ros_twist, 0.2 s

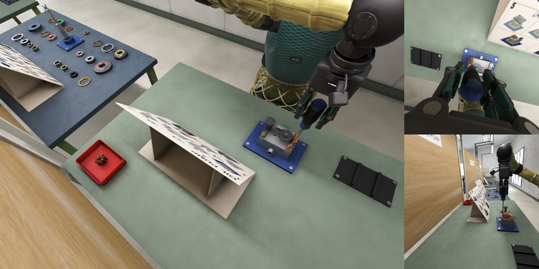R 748 74 274, 0 0 -100, -22 -98 0, 42. Base. Camera 1121 -19 674, -44 -29 -85, -43 90 -8

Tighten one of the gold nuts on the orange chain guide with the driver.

twist: {linear: {x: -0.001, y: 0.002, z: 0.000}, angular: {x: 0.00, y: 0.00, z: 0.02}}
gripper: {position: 0.002}
cmd_vel: {linear: {x: 0.000, y: 0.000}, angular: {z: 0.00}}
